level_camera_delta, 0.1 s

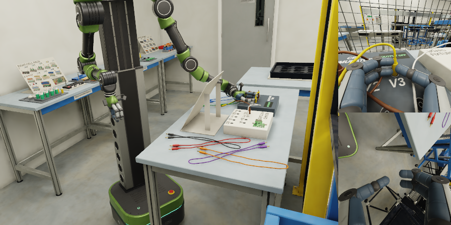R -308 543 1320, 30 84 -45, 46 -55 -70, 18, tips 0 -19 130, 12 17 131, -12 17 131. L 510 569 1592, 77 11 -62, -63 7 -77, 2, tips 0 10 126, 12 -10 130, -12 -10 130. Base. Camera 1505, -3 36 93, 100 7 0

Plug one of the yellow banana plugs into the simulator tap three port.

R501500500500500500501t500500500i500500500m500500500 L500499500500500500498t500489493i500511494m500510493 B500500500
